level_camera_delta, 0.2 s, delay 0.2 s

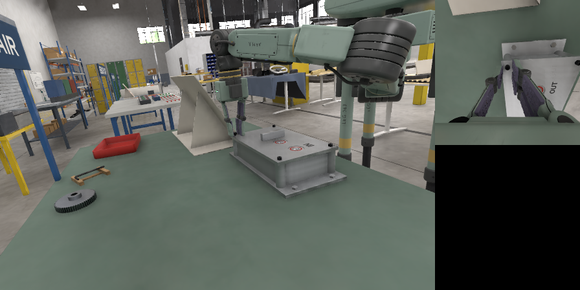R 32 185 709, 0 100 0, 96 0 27, 18. Base. Camera 1139, -4 30 95, 99 12 0

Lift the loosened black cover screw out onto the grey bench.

R495500501500610500500 B500500500
